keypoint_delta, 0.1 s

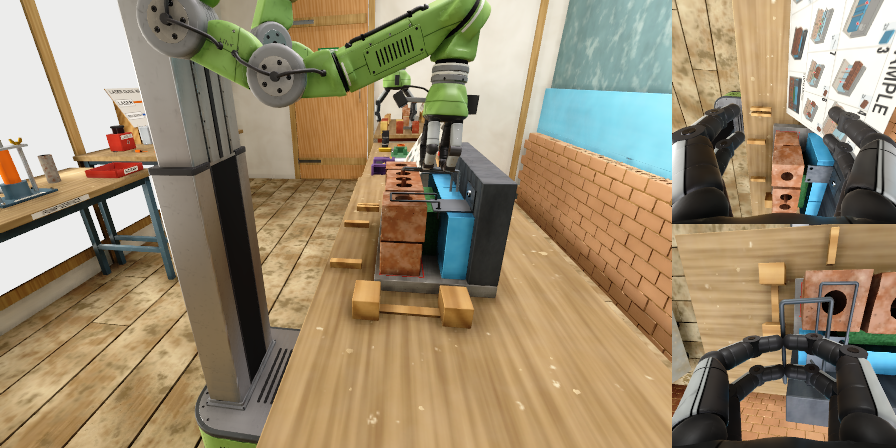R 177 156 584, -9 99 -11, 13 13 98, 0, tips 18 -8 130, 18 7 131, -18 7 131, -18 -7 130. L 205 117 1197, 0 100 0, 99 0 -13, 98, tips 18 57 146, 18 -57 146, -18 -56 147, -18 57 146. Base. Camera 1167, -1 40 92, 100 3 0

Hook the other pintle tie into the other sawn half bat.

R507493545501501503500501503t500505497i500490493m500490494r500510494 L500500500496500501505500500t500500500i500500500m500500500r500500500 B500500500
